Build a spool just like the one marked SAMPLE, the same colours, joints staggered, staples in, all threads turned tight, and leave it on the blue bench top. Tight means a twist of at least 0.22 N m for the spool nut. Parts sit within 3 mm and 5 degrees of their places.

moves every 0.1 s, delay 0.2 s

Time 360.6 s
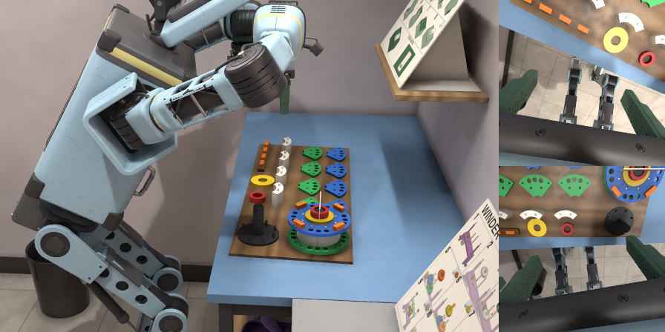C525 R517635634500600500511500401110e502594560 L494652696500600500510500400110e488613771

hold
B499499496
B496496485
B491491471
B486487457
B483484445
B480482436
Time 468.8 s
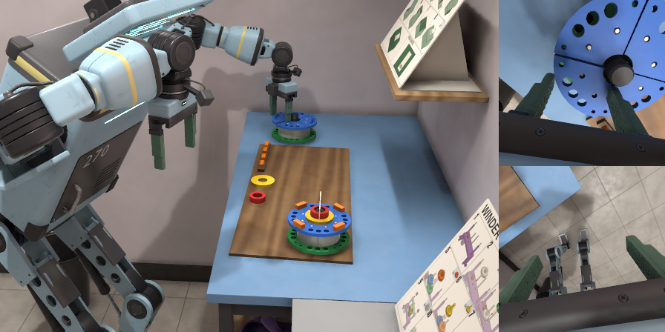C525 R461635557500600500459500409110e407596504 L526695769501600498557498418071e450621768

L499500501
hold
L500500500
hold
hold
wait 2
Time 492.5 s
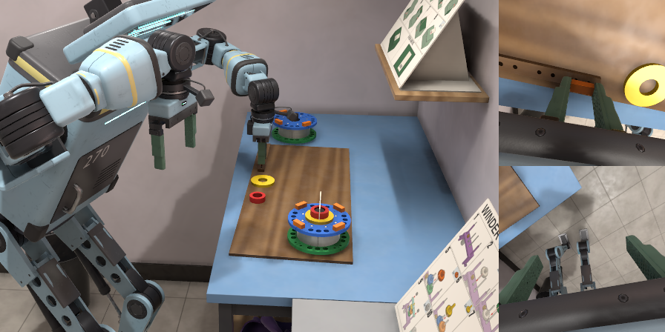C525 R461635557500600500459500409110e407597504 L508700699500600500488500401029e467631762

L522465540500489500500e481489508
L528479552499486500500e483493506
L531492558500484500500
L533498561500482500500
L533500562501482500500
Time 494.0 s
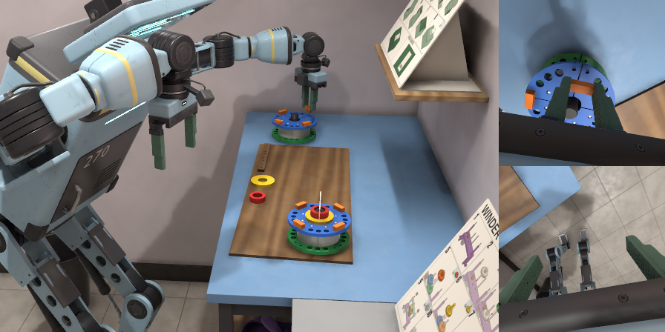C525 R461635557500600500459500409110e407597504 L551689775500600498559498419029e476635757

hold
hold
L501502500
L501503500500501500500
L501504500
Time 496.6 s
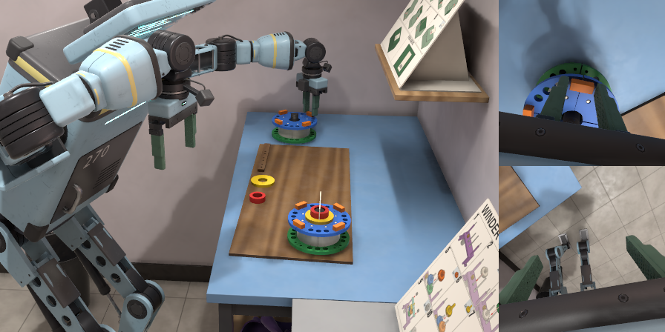C525 R461635557500600500459500409110e407597504 L552692776501600499555498417035e476636757

L493495482500500500540
L487499470500500500538
L482500457
L478500447500499500500
Re500500500 L475500440e481491509
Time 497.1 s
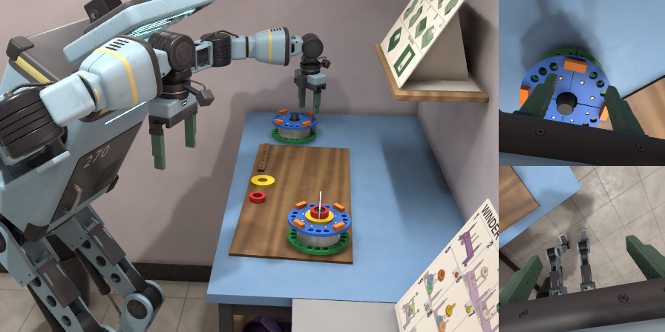C525 R461635557500600500459500409110e407597504 L548688766502600500555499417078e468630762

L474500437
L474500436499499501500
L473501436
L474500435
L474500435
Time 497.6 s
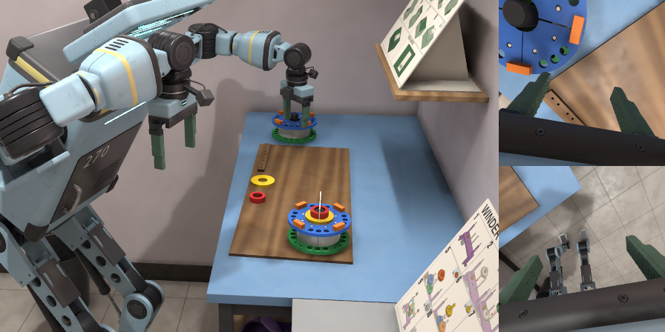C525 R461635557500600500459500409110e407597504 L533687733501600500557499418080e462627764

L474500435500499500500
L475503436
L475509436499499501500
L475518438
L477530445e532524475
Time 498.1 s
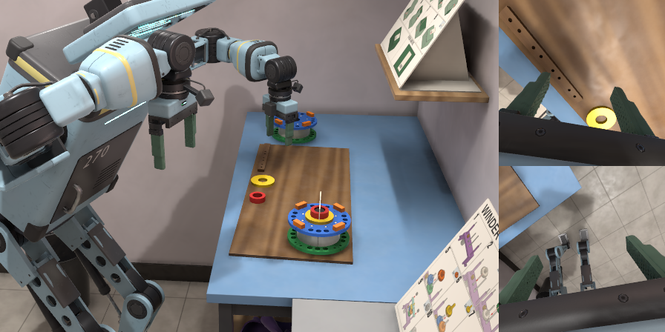C525 R461635557500600500459500409110e407597504 L518688699501600500558500418080e473634759

L482534457500500500500
L490525474
L494515488
L498506497
hold
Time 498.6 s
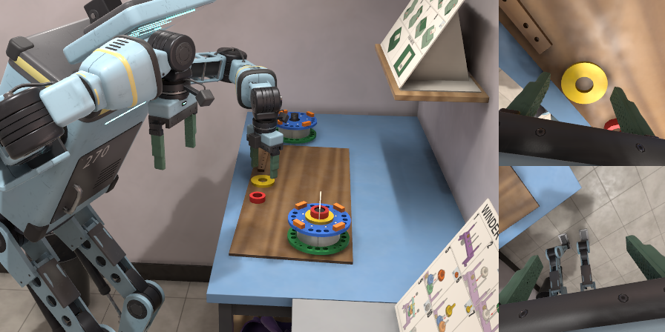C525 R461635556500600500459500409110e407597504 L509702676500600500558500419080e484644749

hold
hold
hold
L500504499
L500508498
L500509498
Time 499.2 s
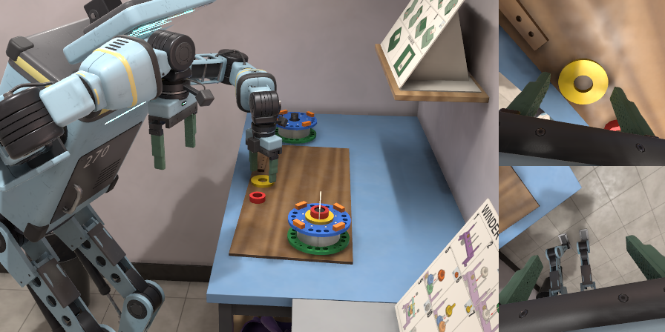C525 R461635557500600500459500409110e407597504 L508703676500600500558500419080e484644749

L500507499
L500505499
L500503500500500500479
hold
hold
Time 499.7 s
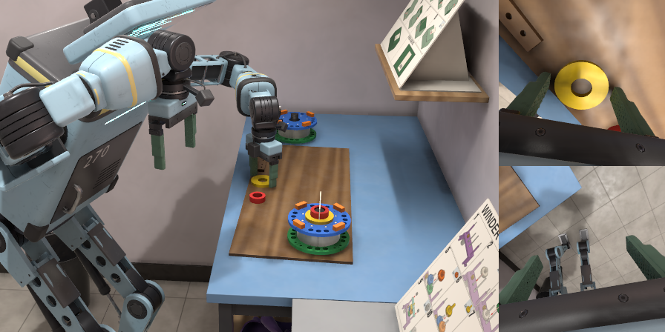C525 R461635557500600500459500409110e407597504 L508707675500600500558500419080e485646748

hold
hold
L500495500
L500487502
L503473512
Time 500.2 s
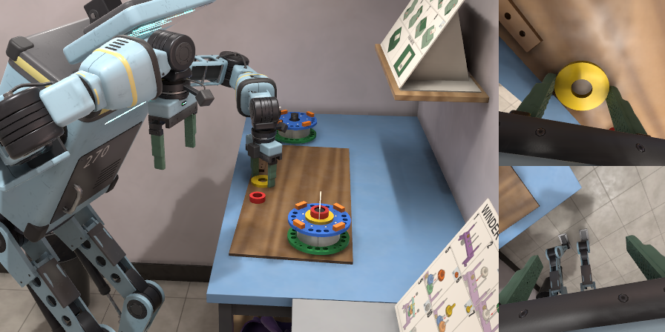C525 R461635557500600500459500409110e407597504 L508706675500600500558500419067e485646749

L508462524500502500500
L513461539500504500500
L516467552500505500500
L518479560500505501500
L518492562500506500500
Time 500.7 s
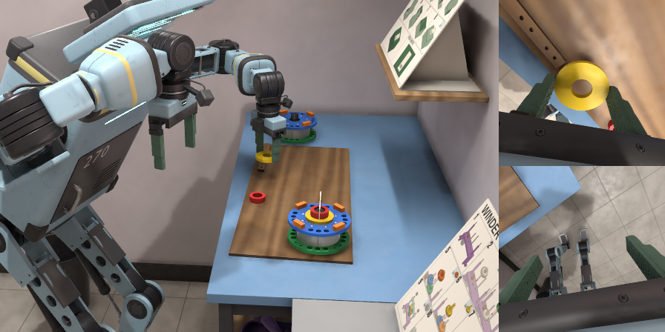C525 R461635557500600500459500409110e407597504 L514689691501600500554499416067e474634758

L519498563500506500500
L519499563500506500500e474487511
L519500563500506500500
L518500562500506499500
L518500563501506499500
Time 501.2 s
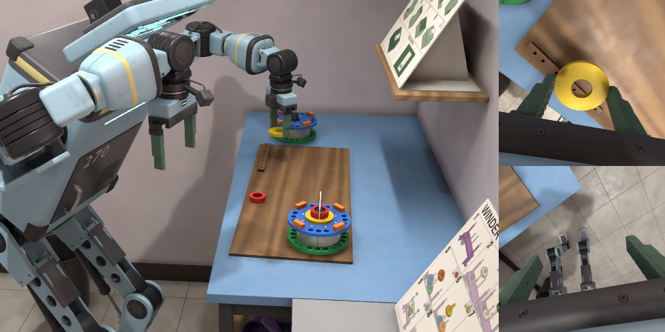C525 R461635557500600500459500409110e407597504 L525686725500600499544499410067e458625766

L518500562501506500500
L519500561500506500500
L517500557500506500500
L513500544501505500500
L509500529501503499500
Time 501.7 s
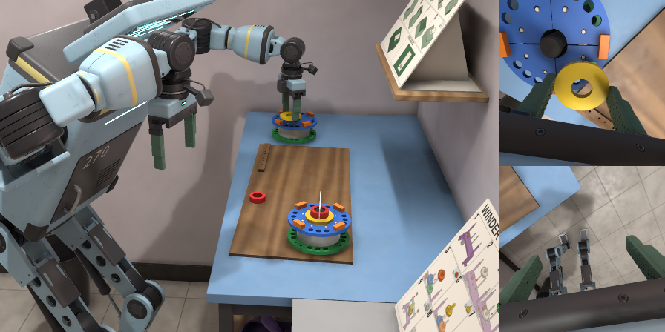C525 R461635557500600500459500409110e407597504 L535686759501600498534498406067e458624766

L506500515
L503500505
hold
hold
hold
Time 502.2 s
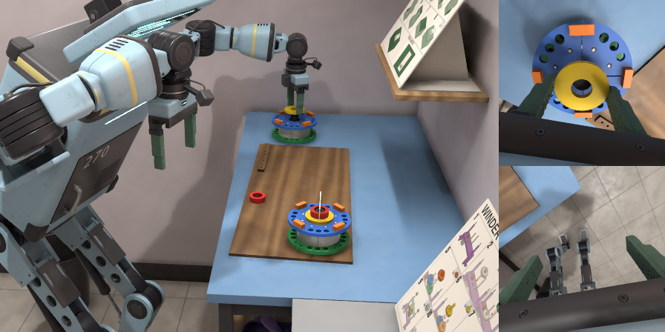C525 R461635557500600500459500409110e407597504 L538687767501600499532498405067e460625765

hold
L500502499
L500503499501500500500
L500504499
L500505500
L500506500
L500507500
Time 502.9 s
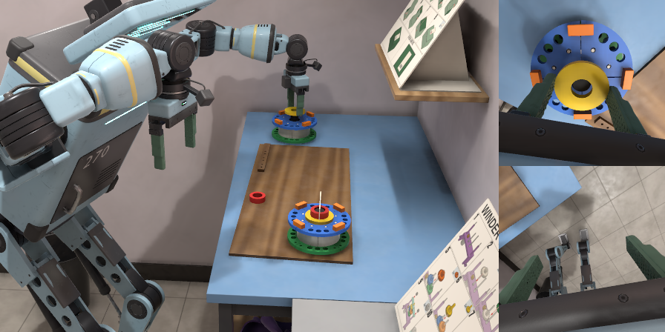C525 R461635557500600500459500409110e407597504 L538688767501600500532499405067e460625765

L500508500
L500509500
L500508500
L500507500
L500505500
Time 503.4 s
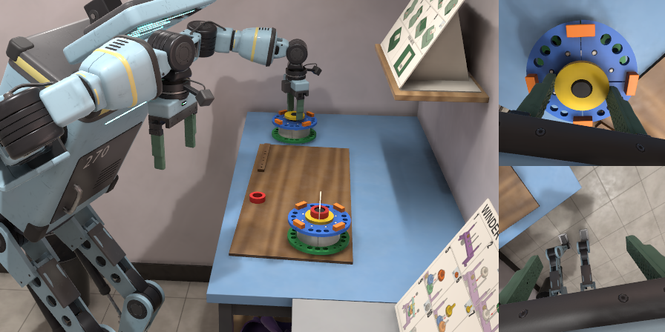C525 R461635557500600500459500409110e407597504 L538692767501600500532499405067e460626765

L500503500
hold
hold
L500501500500500500510
L500500500500500500506
hold
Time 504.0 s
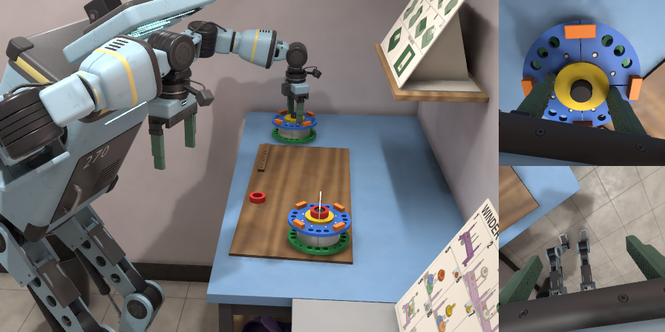C525 R461635557500600500459500409110e407597504 L538694767501600500532499405067e461626765

hold
L500497500
L500492500
L499488498
L498486494
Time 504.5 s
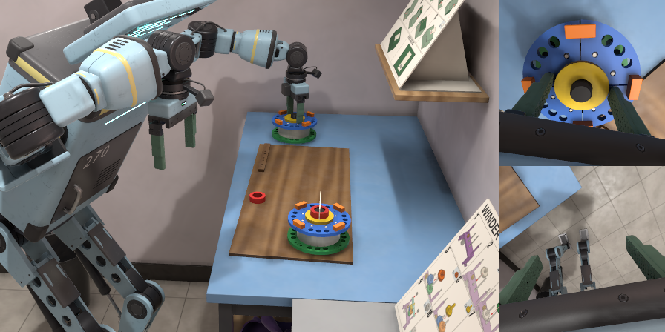C525 R461635557500600500459500409110e407597504 L538693767501600500532499405073e460626765

L496489482e496499502
L491495466e493500503
L487499451500501500482
L484500441
L483500436
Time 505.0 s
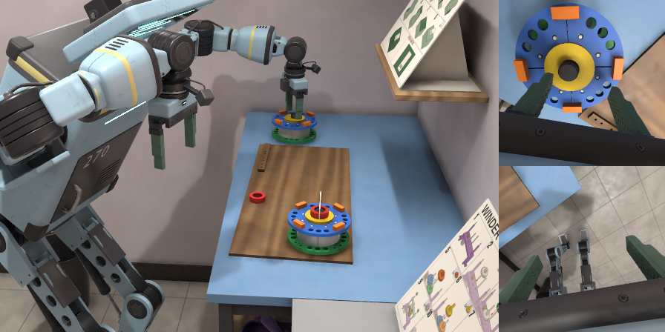C525 R461635557500600500459500409110e407597504 L535688756502600500531500405073e457625766

L483500435499501501500
L483501433
L483501434500501501500
L482501433
L483501434499501500500
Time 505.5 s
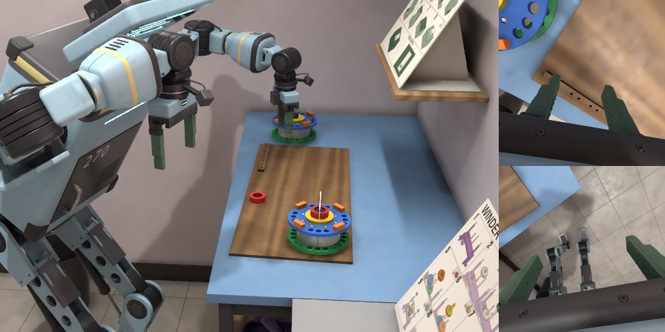C525 R461635557500600500459500409110e407597504 L526688724501600500530500405055e460626765

L482500434
L482500434500501500500
L483501434e544524466
L483501434499501501500
L483502435
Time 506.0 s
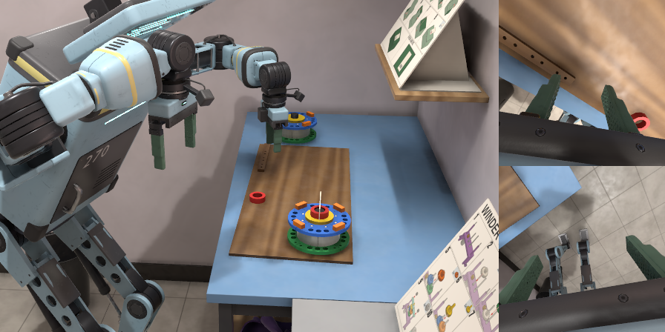C525 R461635557500600500459500409110e407597504 L514688685501600500528500404055e482639752

L482505436500501500500
L485514446500501500500
L489527461e516520466
L493531476e507515480
L497523490
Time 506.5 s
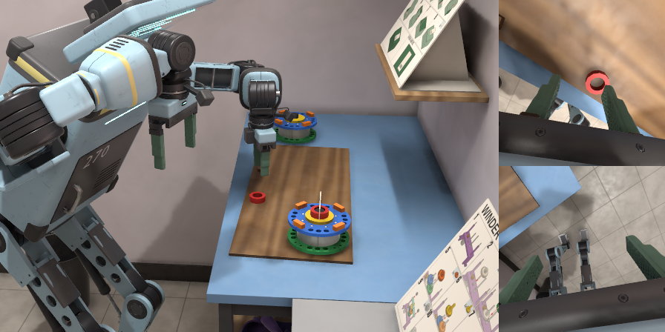C525 R461635556500600500459500409110e407597504 L505692653500600500526500404055e500652727

L499513498
L500505500
L500501501500501500500
hold
hold
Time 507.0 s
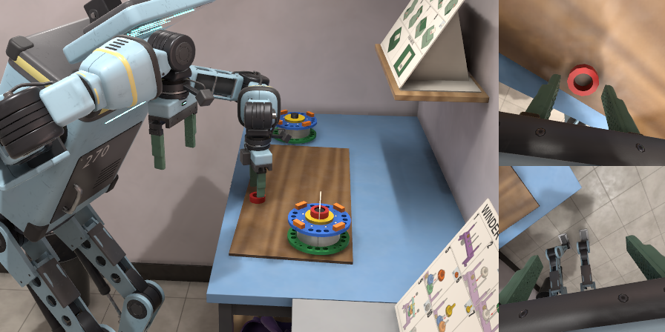C525 R461635557500600500459500409110e407597504 L504701648500600500527500404055e500654725

L500505499
L500510498
L500512499
L501510500
L500507500
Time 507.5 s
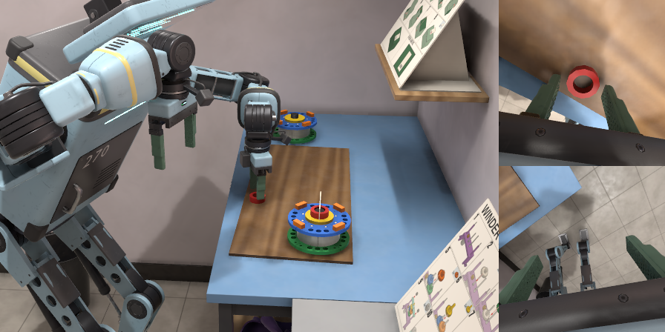C525 R461635557500600500459500409110e407597504 L504704648500600500526500403055e500656725

L500504500500500500473
hold
hold
hold
L500499500
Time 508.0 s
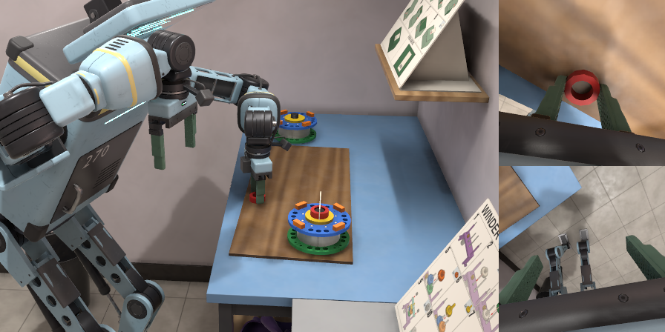C525 R461635557500600500459500409110e407597504 L504706648500600500526500403040e499657725

L500494500
L501487502500498500500
L503474512500492500500
L507463525500485500500
L512461542500475500500
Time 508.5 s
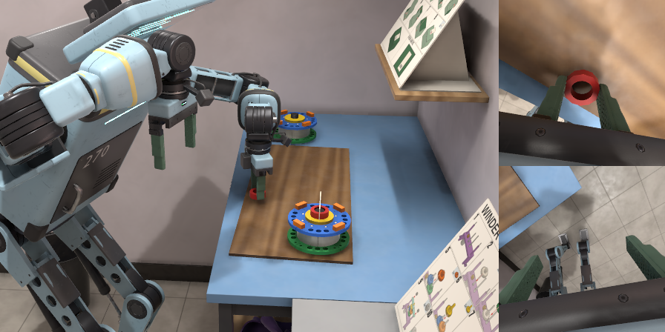C525 R461635556500600500459500409110e407597504 L504700650500600500531500405040e499654727

L515466556500466500500
L517479564500462500500
L517492566500460500500
L517499565500460500500
L518500566501460499500
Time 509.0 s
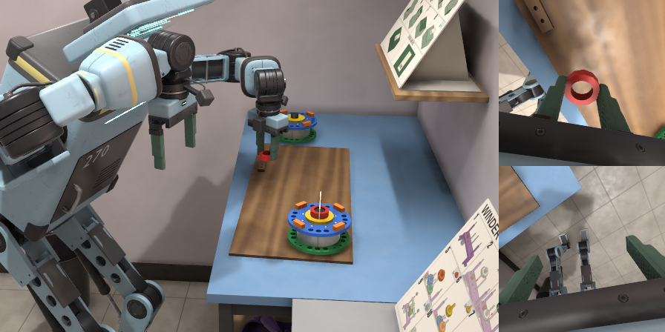C525 R461635557500600500459500409110e407597504 L513686680500600499581500441040e483640751

L518500567501460499500
L518499567500460499500
L517499566500460500500e471484514
L517500566500460500500
L518500565500461499500
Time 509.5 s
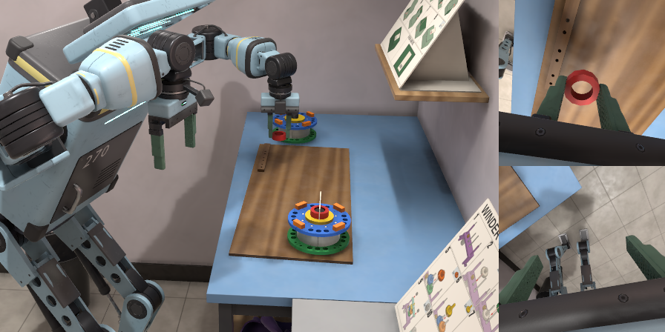C525 R461635557500600500459500409110e407597504 L523686716500600499599500514040e462627764

L517500566501461500500
L517500566501460500500
L517500564501461499500
L516500558501465499500
L513500548500470500500
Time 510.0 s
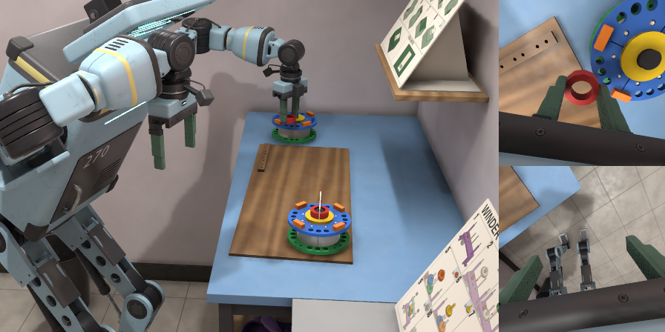C525 R461635557500600500459500409110e407597504 L533686752501600498562501578040e457623766

L509500531500481500500
L505500515501491500500
L502500505501497500500
hold
L500501499500500500500
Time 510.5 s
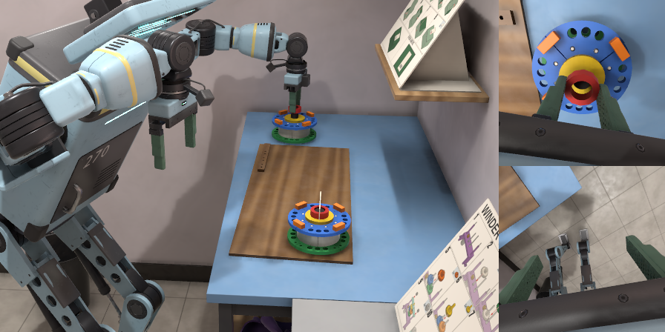C525 R461635557500600500459500409110e407597504 L537686767501600499534501594040e460625765

hold
hold
L501501499
L501503499
L501504500
L500505500
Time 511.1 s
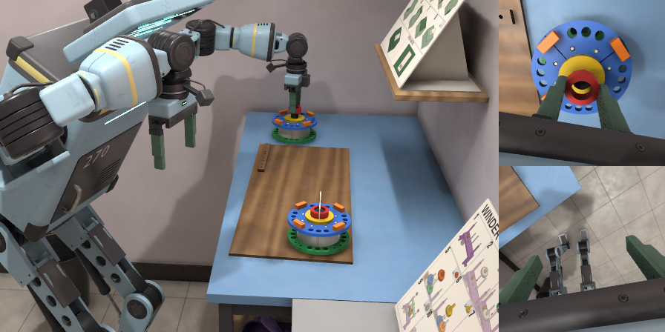C525 R461635557500600500459500409110e407597504 L538687767501600499534501594040e460625765

L500505500
L500505500
L500504500
L500504500
hold
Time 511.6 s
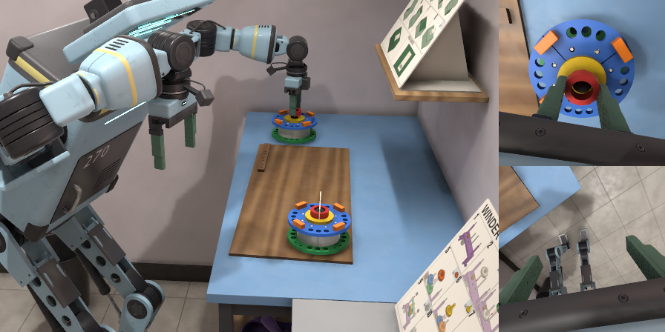C525 R461635557500600500459500409110e407597504 L538689767501600499534501594040e460625765

L500502500
hold
hold
L500502500501518500500
L500502500501537500500
L500502500501548500500
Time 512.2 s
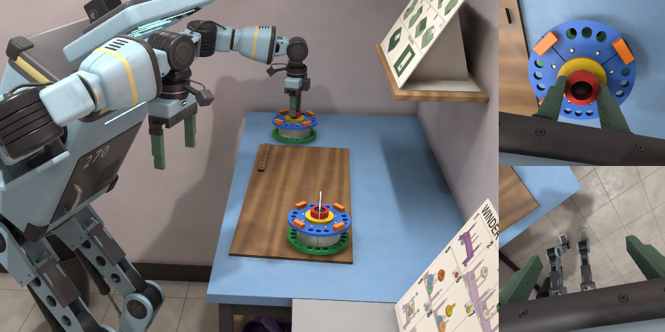C525 R461635557500600500459500409110e407597504 L538690767501600498537502593040e460626765

L500502500501554500500
L501502500501557500500e501503500
L501502500500557500500
L501502500500557499500
L500502500501557499500
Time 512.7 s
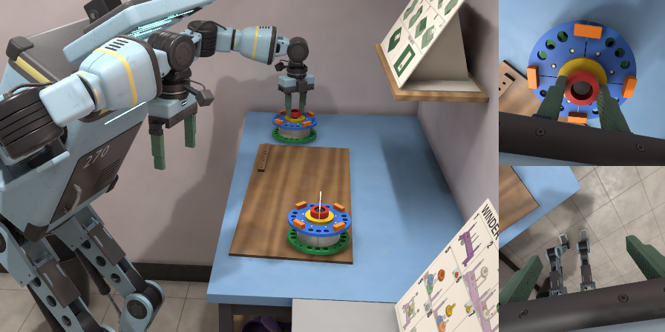C525 R461635557500600500459500409110e407597504 L538690767500600499597501523040e461626765

L500502500500557500500
L501503500500557500500
L500502500500557499500
L500502500500558500500e499502501
L501502499500557500500
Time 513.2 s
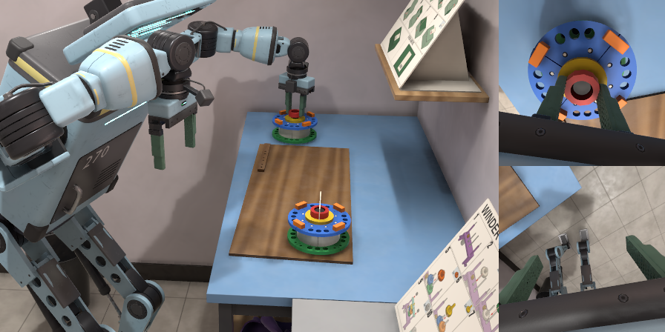C525 R461635556500600500459500409110e407597504 L538690767500600500568500427040e461626765

L501502499499557500500
L500502500500557500500
L500502500500557500500
L500502499500558500500
L500502499500557500500
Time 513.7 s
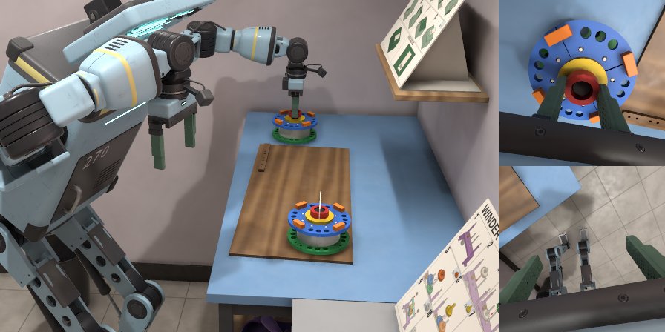C525 R461635557500600500459500409110e407597504 L538690766501600500468501405040e460626765

L500502499500557501500
L500502500500558501500e500505501
L499502500500558501500
L499502500500557501500
L499502500500557501500
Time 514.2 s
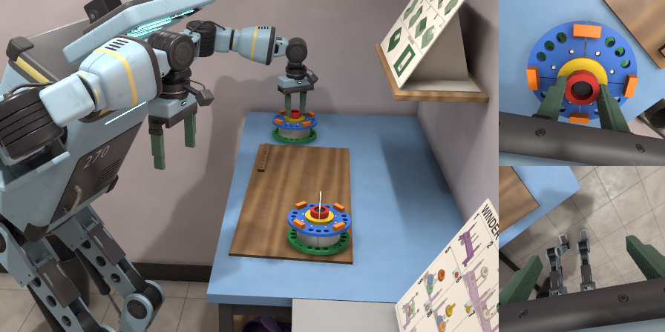C525 R461635557500600500459500409110e407597504 L538690766502600499404502472040e460626765

L499502500500556501500
L499502500501557501500
L499502500501556501500
L499502500501551501500
L499501501501543501500
